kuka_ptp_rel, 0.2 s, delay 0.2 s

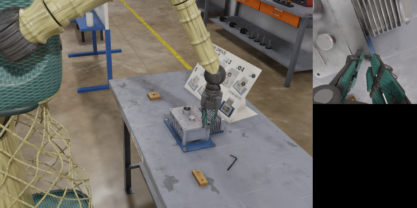R joints 120 -3 -7 93 15 -27 108, 784 -256 976, 0 0 -100, 84 -55 0, 19. Torso joints 846. Base. Camera 260 -1306 1757, 22 83 -52, 97 -25 3

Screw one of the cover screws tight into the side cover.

PTP_REL {A1 -0.17, A2 3.31, A3 3.62, A4 -0.77, A5 -10.51, A6 -0.49, A7 -13.87}
